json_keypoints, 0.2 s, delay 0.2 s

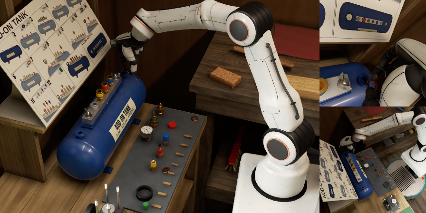R 658 -362 219, -1 1 -100, 62 -78 -1, 11, tips 24 43 155, 25 87 157, 9 63 92, -14 60 82, -30 58 74. Base. Camera 187 1088 1263, 18 -76 -63, -97 -24 1
{"arm": {"points": [658.9, -362.7, 339.1, 648.4, -349.8, 219.2, 667.7, -374.0, 218.9], "thumb": [24.4, 42.8, 154.9], "index": [25.2, 87.0, 156.8], "middle": [9.0, 63.2, 91.9], "ring": [-14.1, 59.8, 81.8], "little": [-30.4, 58.0, 74.4]}, "base": [0.0, 0.0, 0.000]}

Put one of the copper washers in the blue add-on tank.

{"arm": {"points": [680.7, -366.6, 327.3, 674.1, -358.4, 207.3, 685.5, -374.8, 207.2], "thumb": [25.1, 47.4, 153.1], "index": [25.9, 82.6, 154.8], "middle": [8.9, 63.3, 92.2], "ring": [-14.2, 59.8, 81.7], "little": [-29.9, 58.0, 74.4]}, "base": [-0.1, 0.1, 0.000]}
